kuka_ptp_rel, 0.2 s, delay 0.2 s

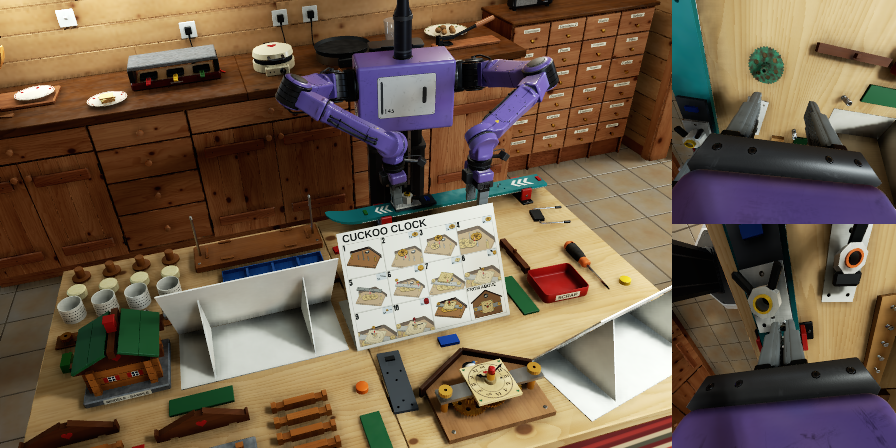R joints 113 32 55 114 88 70 -49, 399 -81 93, -8 8 -99, 98 17 -6, 8. L joints 109 32 63 90 -47 -88 -2, 527 139 141, 0 0 -100, 98 17 0, 61. Torso joints 740. Base. Camera 1932 -328 1078, -82 2 -57, 7 100 -6

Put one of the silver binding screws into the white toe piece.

R: PTP_REL {A1 -0.12, A2 -0.39, A3 0.20, A4 -0.24, A5 0.09, A6 0.04, A7 0.16}
R: GRIP(0.0)
L: PTP_REL {A1 -0.03, A2 -0.03, A3 0.01, A4 -0.06, A5 0.01, A6 -0.01, A7 -0.03}
